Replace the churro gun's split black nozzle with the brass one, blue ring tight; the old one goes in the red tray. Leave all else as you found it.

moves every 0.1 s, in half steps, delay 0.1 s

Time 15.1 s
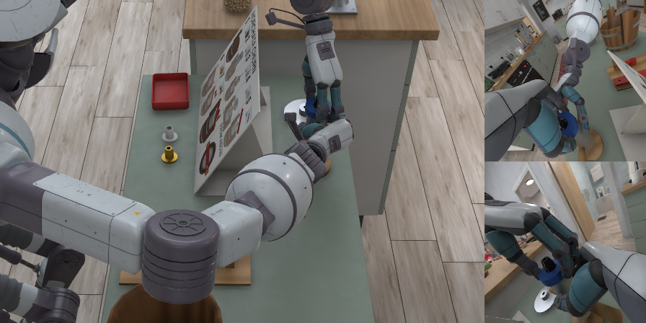C544 R548779567477550584596499527041t523526653i530587654m506588654e480718423 L547765570499600500457499590049t521480653i531410654m506410654e455685662

L502500500500440498500e465382442
L502500502500452498500e475402439
L502500502502458498500t508449482e482438458
L502500502502460500500e491472481
L502500502502462500500e495490495
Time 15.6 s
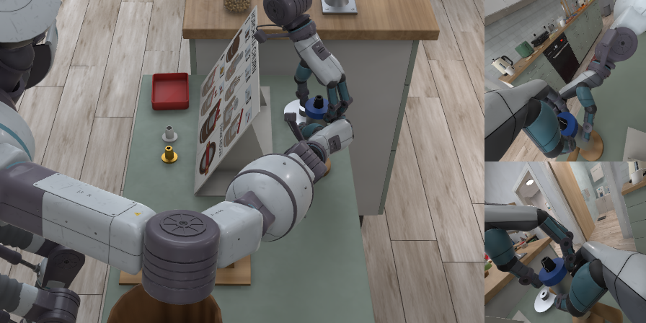C544 R548779567477550584596499527041t523526653i530587654m506588654e480718423 L547765570499600500417500556049t521479653i531410655m505409655e448661650

L502502502500458500500e497492494
L500502500502452500500e501490490
L502502500502448500500e505488481
L502502500502446500500e510496482
L502502500502440500500e519514489
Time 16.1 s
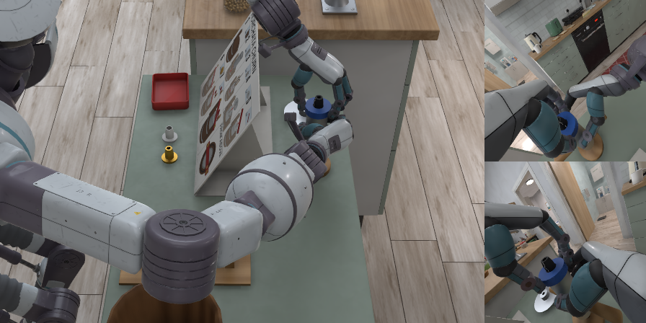C544 R548779567477550584596499527041t523526653i530587654m506588654e480717423 L547765570500600499402500521049t522479653i531410655m505410655e448660649

L502502502502422502500e537540493
L502502502502404502500e555560486
L502502502502396502500e569578476
L502502500502394502500e578594466
L502502502502390502500e579592448
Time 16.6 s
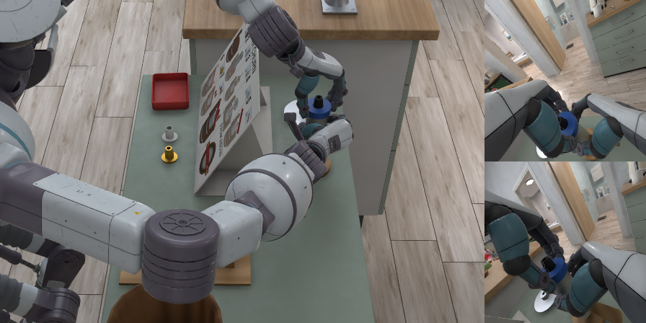C544 R548779567477550584596499527041t523526653i530587654m506588654e480717423 L548765570501600499421500439049t522479653i531410655m505410655e463677645

L502504502503388504500e565552422
L500504500503388504500e550512402
L500504500503388504500
L500504500501386504500e535508410
L500504502501392504500e526498415
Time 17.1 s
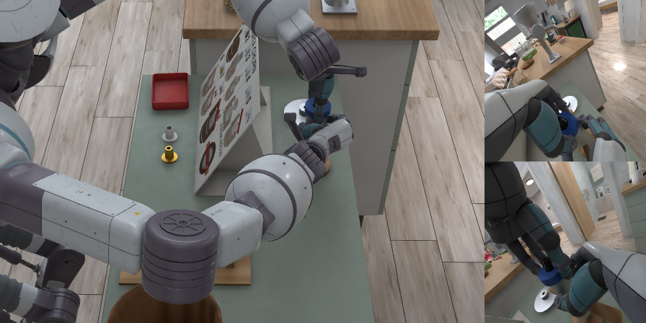C544 R548779566477550584596499527041t523526653i530587654m506588654e480717423 L547765571501600500500500400049t523480653i531410655m505410654e474684629

L500504500501416504500e514486429
L502504500501446504500e506488455
L502504500498474502500
hold
hold
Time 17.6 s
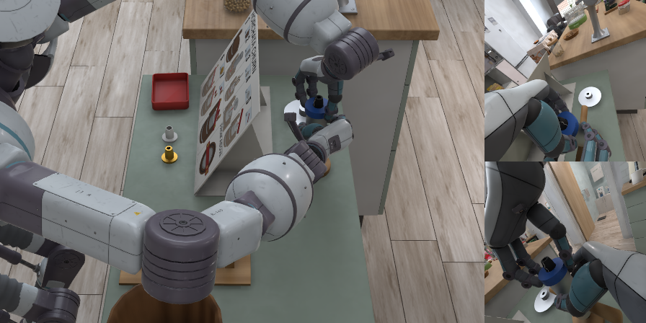C544 R548779566477550584596499527041t523526653i530587654m506588654e480717423 L547764571500600500552500415049t523480653i531410655m505410654e478683615

L502504500500500500500
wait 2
L504504497t503461490i498527492m501515496
L503504495498502500500t501486498i499509498m500505499
L503504495498504500500t500501500i501500500m501500500
Li501500500m500500499
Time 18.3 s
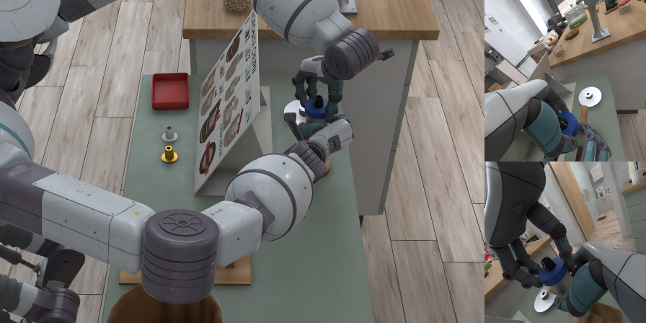C544 R548779566477550584596499527041t523526653i530587654m506588654e480718423 L547764571500600500552500414051t524480653i530409655m505409655e478682614

L504504497500504500500t499501500m500500499
L504504497500508500500t499501500i499500500m500500499
L504504497500526500500t499503500i499499500m500498500
L504504497500550500500t499505499i499495499m500494500e486478516
L504502497498580500500t499505499i499492499m501490500
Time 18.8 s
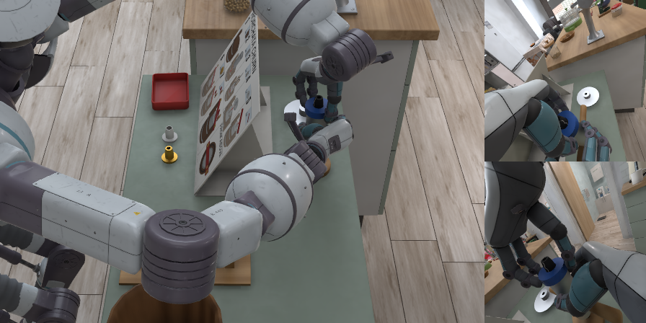C544 R548779566477550584596499527041t523526653i530587654m506588654e480717423 L547765571500600500544500410056t523483653i531405655m505407654e477682615

L504500497498602498500t499502500i499492499m501490500e468464555
L504500499500612498500t499499500i499495500m501497500e466484584
L502500500500614498500t499498501i500501501m500501500e467514608
L502502500498614498500e466542628
L502502502498612498500
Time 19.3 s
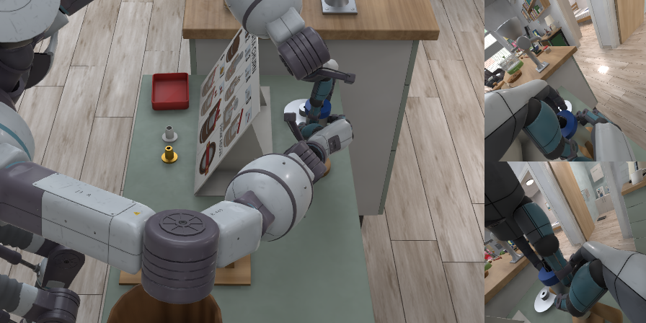C544 R548779566478550584596499527041t524526653i530587654m506588654e480717423 L548765570499600501459500409068t522486653i529397654m506398654e470678631

L500500502498612498500m500501500e448532619
L500500502498612498500e443532611
L500500502496604499500e446534599
L503500504496596499500
L502500502496588499500e461540568
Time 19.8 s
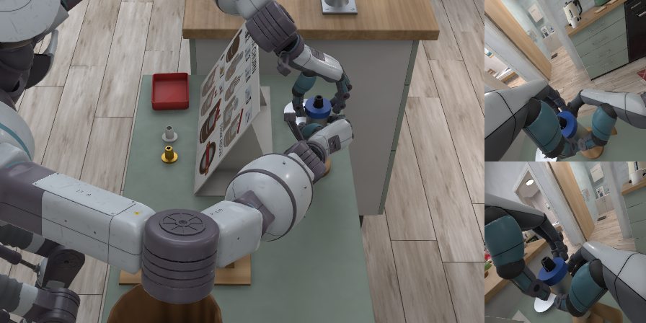C544 R548779566478550584596499527041t524526653i530587654m506588654e480717423 L547765569499600502401499485065t522485653i530399655m506400654e458687659

L503502504496578499500
L503500504496572501500
L503502504496570501500e490540528
L505502503496568501500e496532517
L505502503498564500500
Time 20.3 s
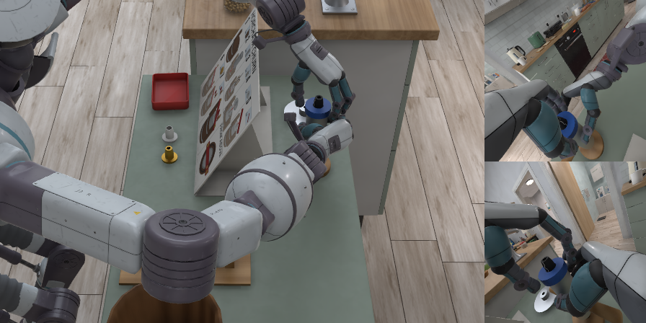C544 R548779566478550584596499527041t524526653i530587654m506588654e480717423 L546765570500600501415499553065t522485653i530400655m506400654e452696670

L504502501498564500500e512544502
L502504502498568502500t500499500
L503502504498572502500
L502504502498576502500e536550473
L502504502500584502500
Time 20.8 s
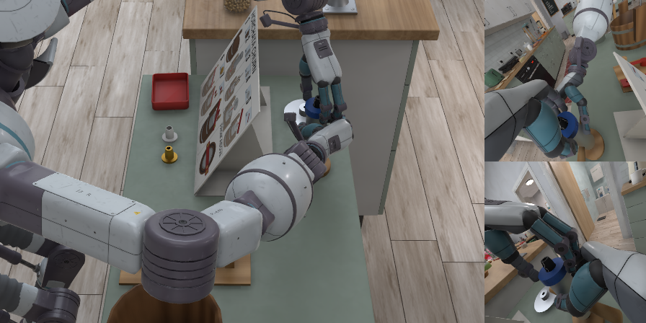C544 R548779566478550584596499526041t524526653i530587654m506588654e480717423 L546764570501600501461500592064t522485653i530400655m506400654e456708670

L502502502500594502500e556538437
L502504502500604502500
L503504504500610502500e569520401
L502506502502612502500
L504504501502612502500e562496384
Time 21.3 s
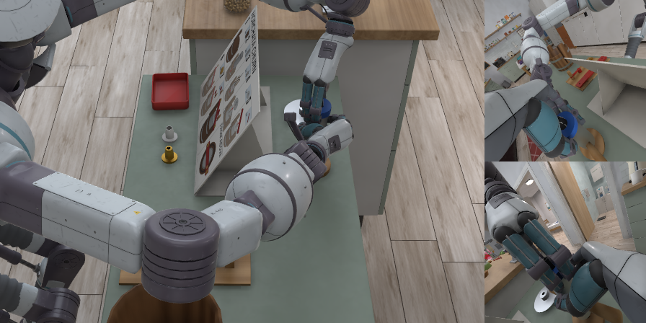C544 R548779566478550584596499527041t524526653i530587654m506588654e480717423 L546765571501600499545500589064t522484653i530400655m506400654e470717654

L504504499504596501500
L504500499504568501500
L502500502504538501500
hold
hold
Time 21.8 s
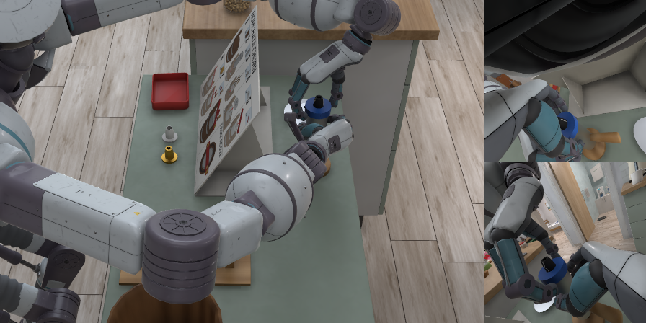C544 R548779566478550584596499527041t524526653i530587654m506588654e480717423 L546765571500600499593500537064t522484653i530400655m506400654e481717634

hold
hold
L502502498500498500500t499497500i500504500m500504500
L504502497500496500500t499495500i500505500m500505500
L504504497500496500500i500505500m500505500
